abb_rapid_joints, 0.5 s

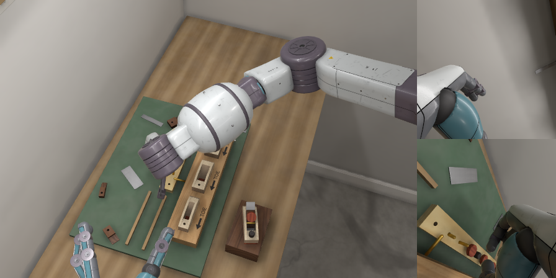R joints 82 27 -85 89 33 -112 47, 710 -185 90, -35 -66 -66, 94 -22 -27, 6, tips 24 40 133, 26 77 135, 9 54 93. L joints 18 30 11 131 68 -38 76, 610 221 428, 33 -93 17, -94 -34 1, 119, tips 22 14 152, 30 -130 154, 6 -130 154. Torso joints 535. Base. Camera 369 444 1130, 22 -54 -81, -92 -38 1
T_ROB_R: MoveAbsJ [82.4,27.3,-84.8,89.2,32.9,-112.5,47.1], vmax, fine, tool0;
T_ROB_R: g_MoveTo 5.6;
T_ROB_R: Set_thumb [23.7,39.7,132.8];
T_ROB_R: Set_index [26.3,77.3,135.0];
T_ROB_R: Set_middle [8.7,54.1,92.8];
T_ROB_L: MoveAbsJ [18.1,29.8,10.7,130.6,68.1,-38.3,76.3], vmax, fine, tool0;
T_ROB_L: g_MoveTo 119.0;
T_ROB_L: Set_thumb [21.5,13.7,151.9];
T_ROB_L: Set_index [29.9,-129.6,153.6];
T_ROB_L: Set_middle [5.8,-130.1,154.5];
Set_torso [535.2];
Set_base [0.0,0.0,0.0];

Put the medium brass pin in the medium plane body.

T_ROB_R: MoveAbsJ [94.0,17.3,-110.2,80.7,43.4,-115.4,69.5], vmax, fine, tool0;
T_ROB_R: g_MoveTo 5.5;
T_ROB_R: Set_thumb [23.6,39.8,132.8];
T_ROB_R: Set_index [26.2,77.2,135.0];
T_ROB_R: Set_middle [8.7,54.6,92.2];
T_ROB_L: MoveAbsJ [17.9,29.7,10.6,130.5,68.0,-38.3,76.2], vmax, fine, tool0;
Set_base [-0.1,-0.1,0.0];
